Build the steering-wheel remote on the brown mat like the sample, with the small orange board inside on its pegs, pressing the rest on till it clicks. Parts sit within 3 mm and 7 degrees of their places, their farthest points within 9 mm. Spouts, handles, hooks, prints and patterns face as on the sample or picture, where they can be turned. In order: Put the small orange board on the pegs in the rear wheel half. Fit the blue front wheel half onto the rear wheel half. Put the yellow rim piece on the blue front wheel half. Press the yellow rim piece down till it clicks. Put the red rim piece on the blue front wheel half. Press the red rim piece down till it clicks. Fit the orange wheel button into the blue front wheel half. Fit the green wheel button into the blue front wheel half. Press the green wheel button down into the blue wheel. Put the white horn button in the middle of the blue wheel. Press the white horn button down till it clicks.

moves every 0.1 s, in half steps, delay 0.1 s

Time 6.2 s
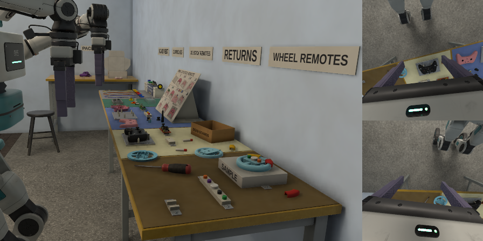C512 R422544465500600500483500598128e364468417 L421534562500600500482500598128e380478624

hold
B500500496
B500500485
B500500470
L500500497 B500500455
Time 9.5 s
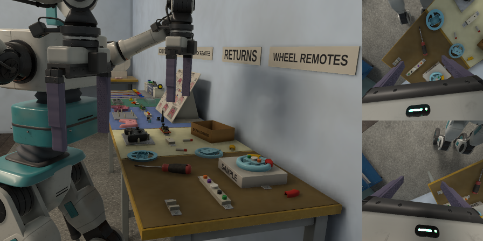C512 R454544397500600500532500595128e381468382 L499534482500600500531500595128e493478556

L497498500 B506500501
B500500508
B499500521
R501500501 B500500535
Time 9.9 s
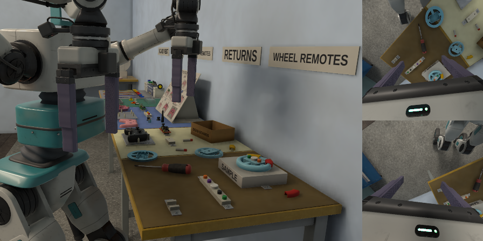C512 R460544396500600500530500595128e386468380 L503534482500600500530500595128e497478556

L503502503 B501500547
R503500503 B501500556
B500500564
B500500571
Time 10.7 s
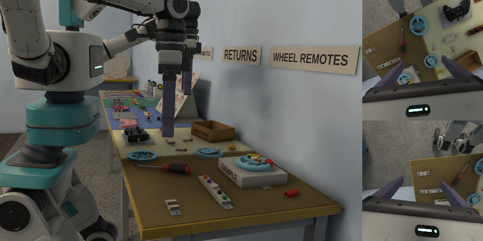C512 R496544428500600500493500600128e431467385 L505534524500600500493500600128e473478588

B500500559
B500500549
B500500538
R500500497 B500500525
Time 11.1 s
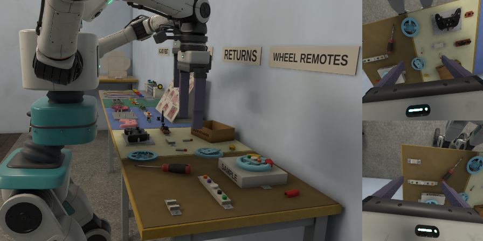C512 R508544446500600500476500597128e453467394 L500534542500600500476500597128e457478601

L501500499 B500500511
R500500497 L501500496
hold
hold
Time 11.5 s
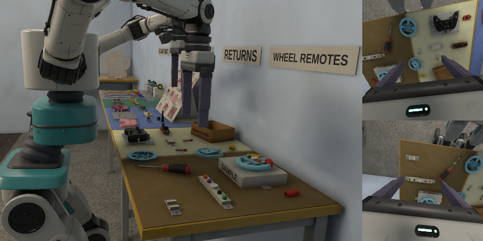C512 R510543449500600500473500596128e458467396 L499534545500600500473500596128e453478603

hold
L491506510500492500460
L479516521500482500460
L463528539500468500460
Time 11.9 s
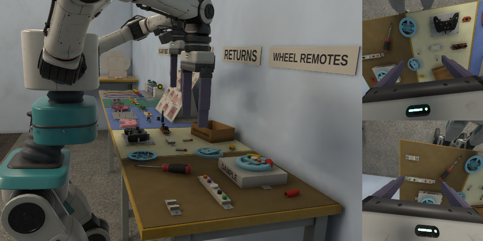C512 R510544449500600500473500596128e457468396 L498535546500600500469500595128e452478604

L448538556500458500460
L437546565500454500460
L433548569499454501460
L433548569499452501460e432518568
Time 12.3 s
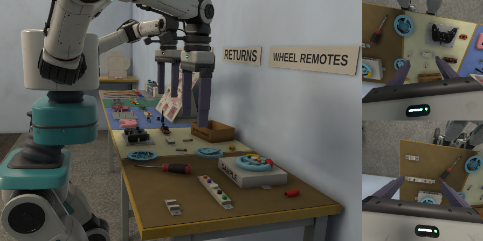C512 R510543449500600500473500596128e457468396 L486544559501600500441501581076e444480618

L433550569501452501460e427516561
L432548568501454501476
L433548569499454501500
L433550569499452501500
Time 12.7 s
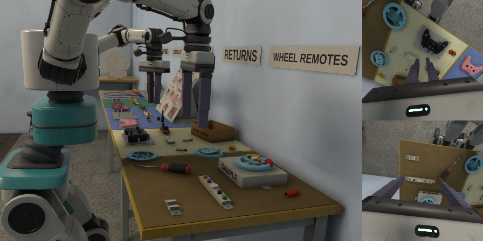C512 R510544449500600500473500596128e457468396 L472555574501600500416501555023e428485632

L433550569501452501500
L433548569501454501500
L433550569500454503500
L435554568501454501500
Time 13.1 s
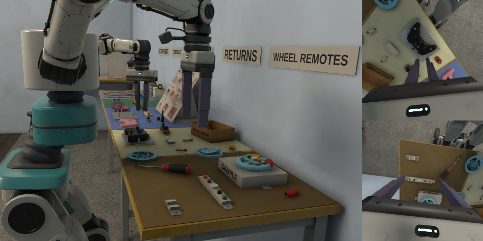C512 R510543449500600500473500596128e457468396 L457566590501600499402501522023e407495643

L439558563501452501500
L448566553501452501500
L461572541501456501500
L480560522501466501500
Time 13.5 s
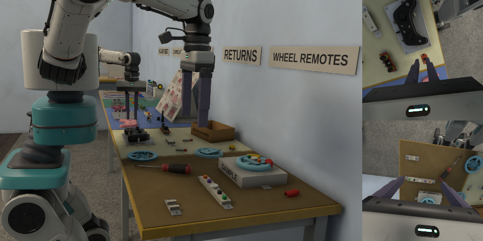C512 R510543449500600500473500596128e457468396 L445580603500600500401500485023e385507645

L492540509501478501500
L497518503500488500500
L501504501
hold
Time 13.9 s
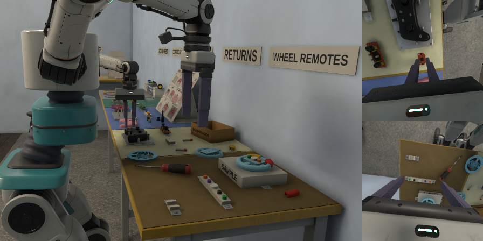C512 R510544449500600500473500596128e457468396 L443587605500600500404500471023e381510645

L501500499
L500502500
L500514500
L503526500
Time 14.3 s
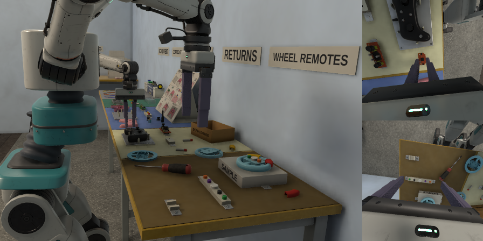C512 R510543449500600500473500596128e457468396 L444588605500600500404500471023e381510645

L501528499500502500500
L500522500
L500512500
hold
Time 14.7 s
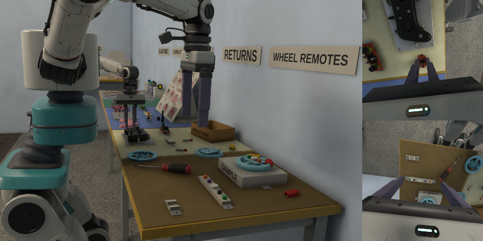C512 R510543449500600500473500596128e457468396 L444593605500600500404500472023e382510645

hold
L500502500500500500486
hold
hold
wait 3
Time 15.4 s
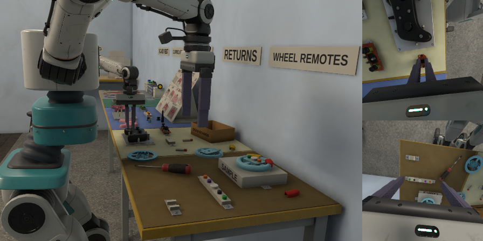C512 R510544449500600500473500596128e457468396 L444593605500600500404500472010e382510645

L499496499
L499482499500500500497
L502458494500500500506
L507434480500502500500
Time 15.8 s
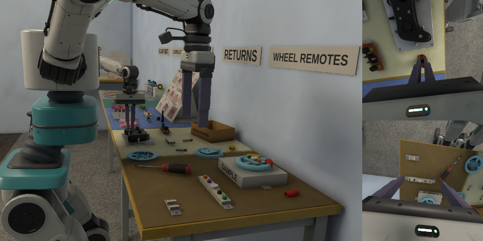C512 R510544449500600500473500596128e457468396 L444592605500600500404500472010e382510645

L513430458501504501500e543468503
L520444432501506501500
L526462413500508500500
L530482403497510500500
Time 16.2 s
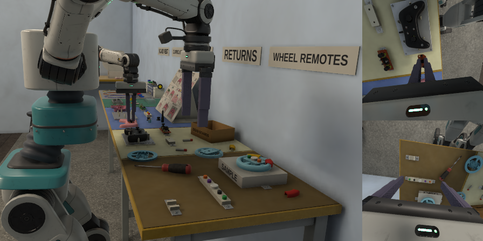C512 R510543449500600500473500596128e457467396 L446579598500600501404501474010e391504645

L529494400497510500500e626458473
L529500400497508500500e625458458
L532500400499508499500
L532500400497508500500
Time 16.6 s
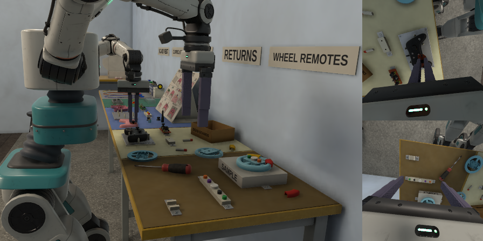C512 R510544449500600500473500596128e457467396 L452575574500600501402500481010e418494639

L531500399497508500500
L531500399499508499500
L531500402499508499500
L531500402497508500500e576492415
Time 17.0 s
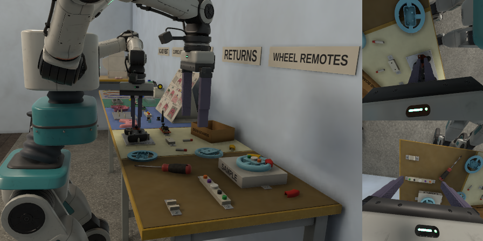C512 R510543449500600500473500596128e457468396 L459575552500600501401500487010e443490623

L531504402497510500500e567494412
L532506400497510497500
L528518408499508499500
L522538424499508499500
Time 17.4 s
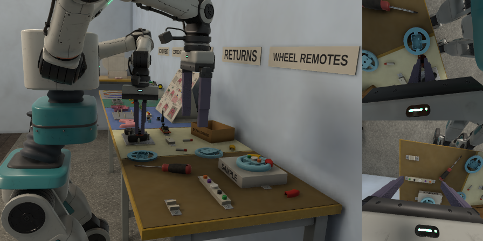C512 R510543449500600500473500596128e457467396 L464576533499600501400499493010e458490603

L517546448499508499500
L510540474
L504526493499502499500
hold
